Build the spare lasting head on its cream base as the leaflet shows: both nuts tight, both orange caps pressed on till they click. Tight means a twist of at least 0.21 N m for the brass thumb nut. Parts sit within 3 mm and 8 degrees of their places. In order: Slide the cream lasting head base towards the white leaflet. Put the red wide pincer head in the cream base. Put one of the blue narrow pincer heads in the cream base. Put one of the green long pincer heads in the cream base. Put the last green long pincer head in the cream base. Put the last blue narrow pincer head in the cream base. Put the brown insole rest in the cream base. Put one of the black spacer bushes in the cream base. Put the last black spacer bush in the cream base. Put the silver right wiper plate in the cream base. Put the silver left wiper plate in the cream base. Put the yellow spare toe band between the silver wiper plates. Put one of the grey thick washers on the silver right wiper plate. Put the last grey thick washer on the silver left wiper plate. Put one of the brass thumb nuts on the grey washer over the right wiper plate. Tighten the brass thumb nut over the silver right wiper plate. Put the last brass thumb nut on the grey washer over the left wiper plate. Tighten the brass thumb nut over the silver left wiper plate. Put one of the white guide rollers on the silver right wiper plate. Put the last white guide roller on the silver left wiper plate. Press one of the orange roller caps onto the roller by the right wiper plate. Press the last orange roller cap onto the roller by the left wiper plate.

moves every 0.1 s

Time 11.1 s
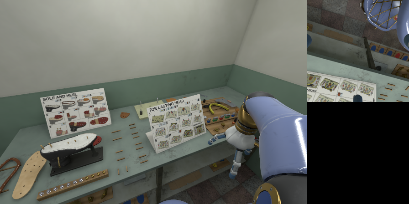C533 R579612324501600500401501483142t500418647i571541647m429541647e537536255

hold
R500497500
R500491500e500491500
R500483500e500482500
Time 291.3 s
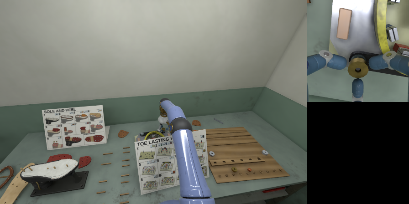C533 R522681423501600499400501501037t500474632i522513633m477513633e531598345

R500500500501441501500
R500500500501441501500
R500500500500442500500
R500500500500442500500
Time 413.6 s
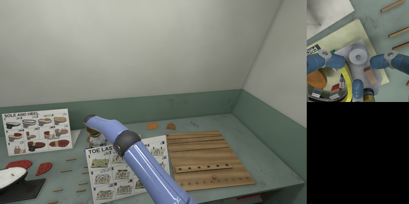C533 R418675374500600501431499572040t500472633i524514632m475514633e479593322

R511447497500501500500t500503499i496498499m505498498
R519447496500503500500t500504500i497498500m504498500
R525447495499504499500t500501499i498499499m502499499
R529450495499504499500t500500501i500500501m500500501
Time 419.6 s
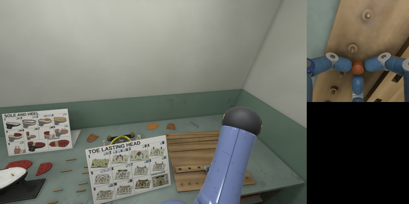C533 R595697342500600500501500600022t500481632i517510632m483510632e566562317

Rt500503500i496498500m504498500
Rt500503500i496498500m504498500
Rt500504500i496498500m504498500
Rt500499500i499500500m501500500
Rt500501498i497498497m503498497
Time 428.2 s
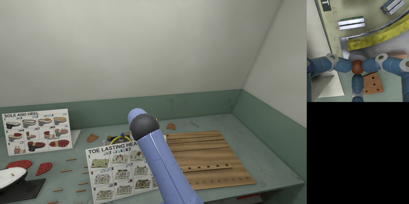C533 R475681386500600500542500591019t500481631i515508632m485508632e495573321

Ri504503501m497502501
Rt500499501m498501501
R500498500
R501491500t500499500
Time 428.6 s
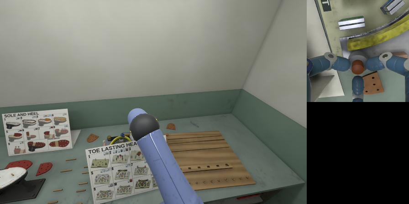C533 R475681386500600500542500591026t500479632i518511633m482510633e495573321

R503484501500499500500
R513482508500495500500
R524483516500489500500t500498500i502501500m498501500
R536487524500484500500
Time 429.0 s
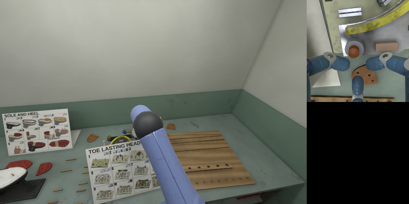C533 R479675388500600500538500593027t500479632i519511633m482510633e499570322

R543492529500480500500i501501500
R546496530500479500500
R547498531500479499500
R545499531500480500500
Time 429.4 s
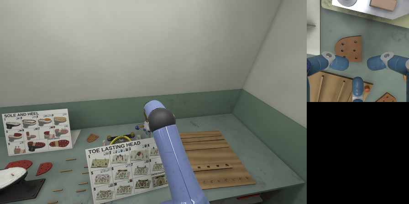C533 R499672402500600500506500600030t500477632i520512633m480511633e510573329

R544502530500480500500
R544504529501480500500
R542507528501481500500
R539512526501483500500
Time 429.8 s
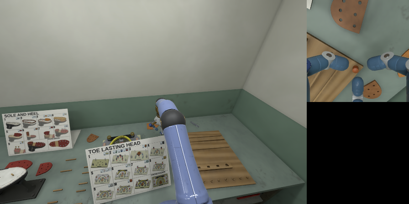C533 R517673414500600500478500598030t500477632i520512633m480511633e521582338

R535517523501484500500
R528522519501487500500
R521527515501490500500
R513527509501494499500
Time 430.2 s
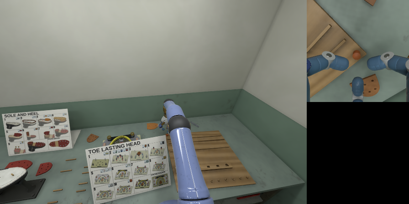C533 R529682422500600500460500591030t500477632i520512633m480511633e529595344

R507522504
R502512501
R500505500500500500500
hold
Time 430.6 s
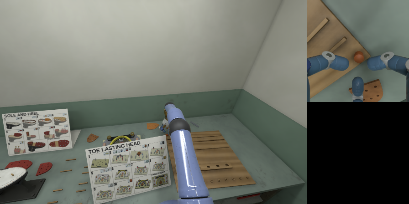C533 R531688423501600500458500591030t500477632i520512633m480511633e530600346

hold
hold
hold
R499499500
hold
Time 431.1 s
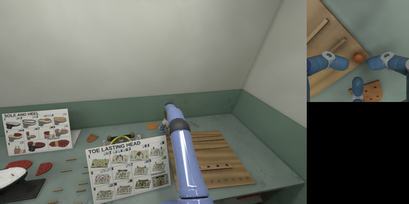C533 R531688423501600500458500591030t500477632i520512633m480511633e530600346

hold
hold
R501509501
R501518503500500501500
R501522503
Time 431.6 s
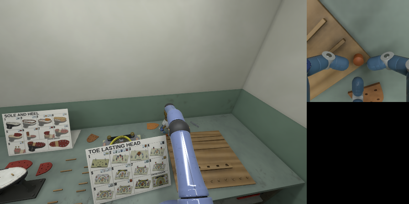C533 R531692424500600500458500591030t500477632i520512633m480511633e530603346

R501519501
R500512500
hold
hold
